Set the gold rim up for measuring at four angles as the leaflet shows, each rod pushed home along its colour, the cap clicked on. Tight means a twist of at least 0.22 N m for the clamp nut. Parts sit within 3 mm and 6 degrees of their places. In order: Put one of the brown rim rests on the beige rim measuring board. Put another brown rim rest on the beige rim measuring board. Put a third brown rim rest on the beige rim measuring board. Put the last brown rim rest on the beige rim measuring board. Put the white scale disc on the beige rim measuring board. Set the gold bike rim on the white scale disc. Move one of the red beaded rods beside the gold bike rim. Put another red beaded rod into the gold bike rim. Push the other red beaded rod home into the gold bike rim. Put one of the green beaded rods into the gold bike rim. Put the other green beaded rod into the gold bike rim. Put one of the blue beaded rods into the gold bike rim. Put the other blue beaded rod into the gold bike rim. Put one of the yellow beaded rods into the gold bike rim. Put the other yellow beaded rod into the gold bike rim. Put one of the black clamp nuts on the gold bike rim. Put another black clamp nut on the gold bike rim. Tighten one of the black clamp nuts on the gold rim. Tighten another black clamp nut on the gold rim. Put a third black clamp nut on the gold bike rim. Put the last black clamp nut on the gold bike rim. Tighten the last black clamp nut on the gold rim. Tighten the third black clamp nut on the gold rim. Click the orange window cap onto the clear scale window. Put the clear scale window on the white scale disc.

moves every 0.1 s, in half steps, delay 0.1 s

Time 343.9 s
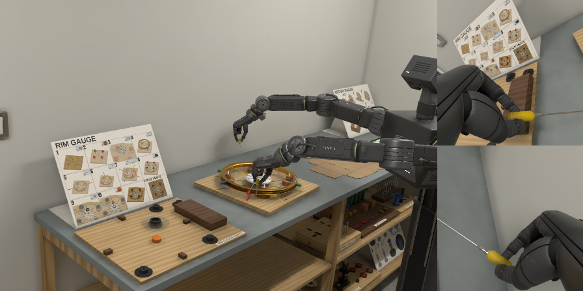C519 R533674787500600502400500492002t513528604i514548605m506538553r491536547l483533544e630625783 L542662631481597512594522474002t513472604i514452606m506463553r492464547l483466544e637614580

hold
hold
hold
hold
hold
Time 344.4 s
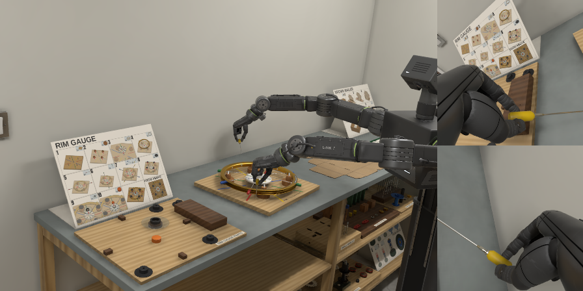C519 R533674787500600501400500492002t513528604i514548605m506538553r491536547l483533544e630625783 L542662631481597512594522473002t513472604i514452606m506463553r492464547l483466544e636614580

R500538496 L524512506512492497500
R498572494498500501500 L546524512524484495500
R500574496 L565536517534476493500
R500546496 L572542519538474491500
L574544518539472491500
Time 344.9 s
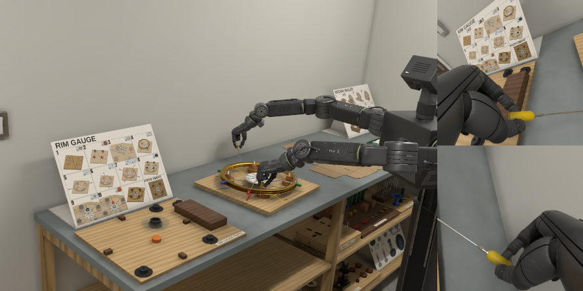C519 R532684787500600501400500492002t513528604i514548605m506538553r491536547l483533544e629627782 L548666633482596522596522484002t513472604i514452606m506463553r492464547l483466544e638615577

L575544520539472491500
L573544520539472491500
R504498499 L573546520539472491500
L573544520540472493500
L573544520540472493500e533576470
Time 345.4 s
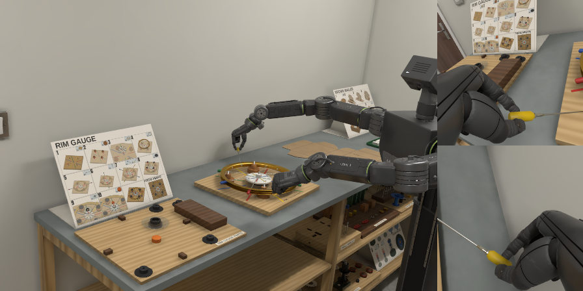C519 R532685786500600501400500492002t513528604i514548605m506538553r491536547l483533544e628628781 L562674638481589543598517508002t513472604i514452606m506463553r492464547l483466544e644625567

L575544520540472493500e536578473
L575544520540472493500e537578479
L575546520540474493500
L570544519538474491500
L551532514527482493500
